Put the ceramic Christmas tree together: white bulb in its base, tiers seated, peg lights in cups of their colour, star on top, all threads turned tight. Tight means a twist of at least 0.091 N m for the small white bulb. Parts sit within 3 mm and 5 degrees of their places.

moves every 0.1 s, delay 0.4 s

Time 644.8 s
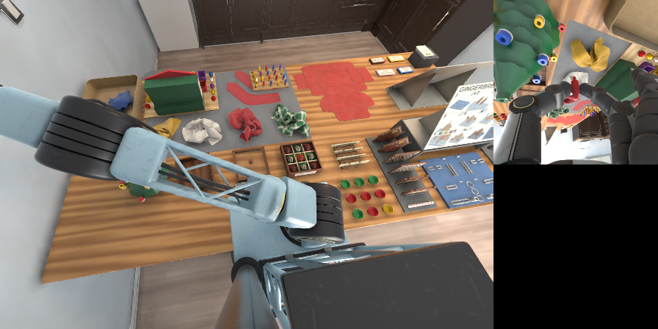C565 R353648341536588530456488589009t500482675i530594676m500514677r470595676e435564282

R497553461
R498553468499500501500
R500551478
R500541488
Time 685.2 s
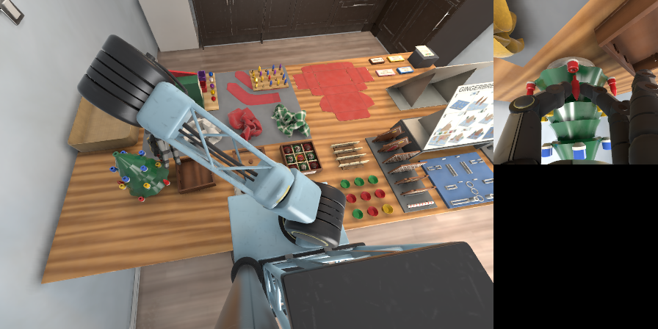C565 R393691348475580446582487444010t500483675i530601674m500515678r470594676e447556310

R500508500
R500505500
hold
hold
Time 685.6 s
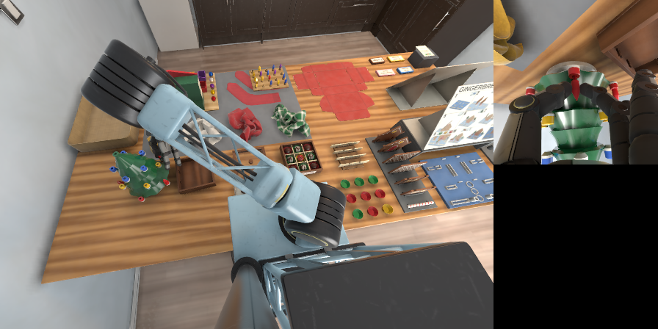C565 R393695348475580446582487444010t500483675i530601674m500515678r470594676e446559311

R500500500500499500500t500506498i500505497m500490497
Rt500502499i500502499m500497499
R500500500500499500500t500499500i500501500m500501500
Ri500499500
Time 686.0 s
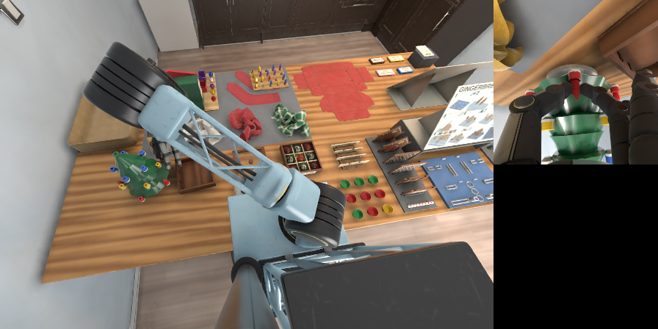C565 R393696348475580446582487444010t500483675i530601674m500515678r470594676e446560311

Rt500499500
Rt500499500i500498501m500501500
Rt500496500i500502500m500503500r500506497
R501498501500499500500t500492500i500509495m500508500r500514493
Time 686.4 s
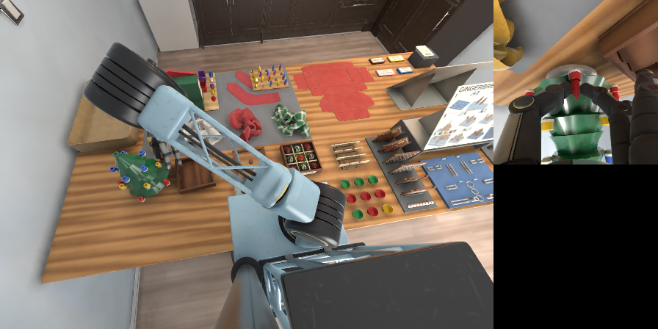C565 R393696348476580445583487445013t500481675i530601674m500517678r470594676e446560312

R505490508500497500500t500491500i500514491m500509500r500520489
R510481516501495500500i500517487m500507500r500520488e504496503
R521477528502488500500i500513490r500515489
R532478536502481499500i500507494m500501500r500511492
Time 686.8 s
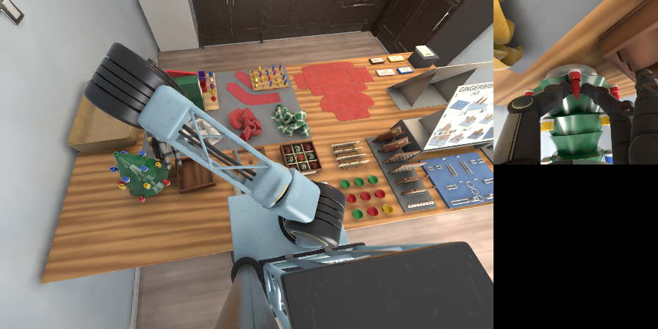C565 R393696348477580445583487446022t500477675i530606672m500522678r470603672e446560312

R541483542502477499500i500506495r500507494
R546487542502475499500
R548490539503474499500i500504496e505508518
R550493538503474499500i500505496
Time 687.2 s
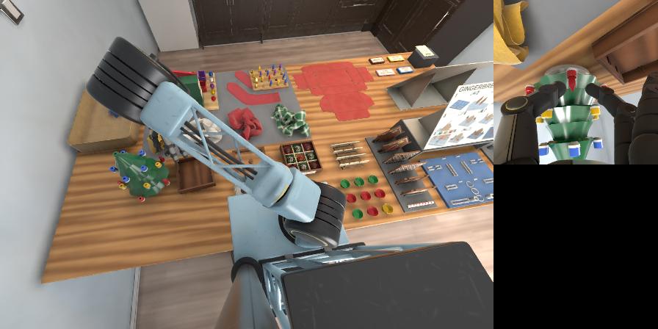C565 R403687360488582444592488463032t500471675i530616665m500527678r470621660e448559315

R551495536503473499500i500505496
R552496536503472499500i500505496
R551496535503471500500i500505496
R551497535504471500500i500504496
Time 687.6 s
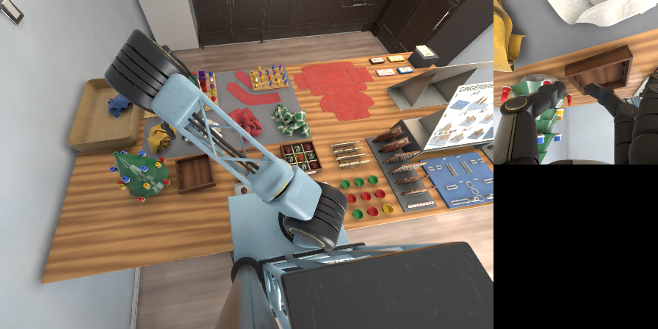C565 R420683374506584445599488492032t500471675i530616664m500527678r470625657e451561323

R552498535504471500500e505495503
R552499534504470500500i500504496
R551499534503469501500i500503497
R551499535503469501500
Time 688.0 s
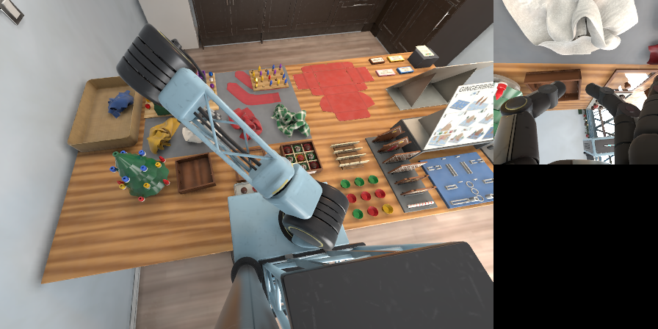C565 R444682391527586457593489535032t500471675i530621660m500527678r470625657e455560328

R552499535504469502500
R551500535504469502500i500503497
R550501536503469502500
R550501538503469502500i500503497
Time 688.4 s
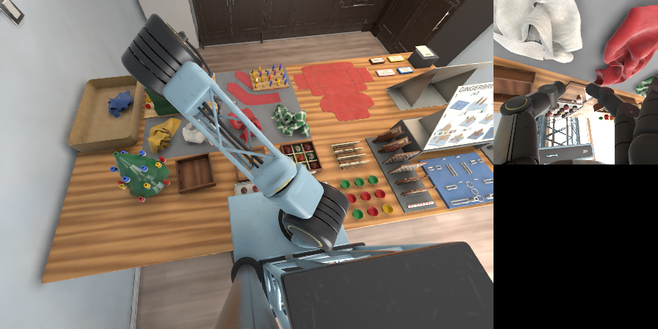C565 R462681404538588471574489566032t500471675i530620661m500527678r470625657e459557330

R549502539503469503500i500503497
R548501539502469503500i500503497
R547502540502469503500i500503497
R546502543502470503500i500503497
